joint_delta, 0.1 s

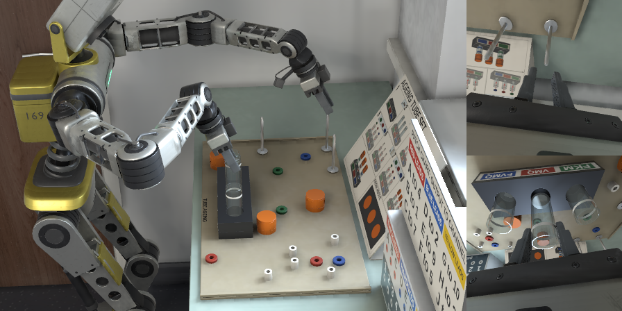R joints 102 56 -95 129 -102 80 -114, 416 -177 154, 38 6 -92, -15 99 0, 39. L joints 91 10 -86 48 74 -69 31, 684 81 150, 47 -8 -88, 16 99 0, 26. Torso joints 415. Base. Camera 408 -1763 1214, 0 84 -55, 100 -3 -3

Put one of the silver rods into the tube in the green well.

R495499498500494497502489 L498502499503498502502500 B500500500
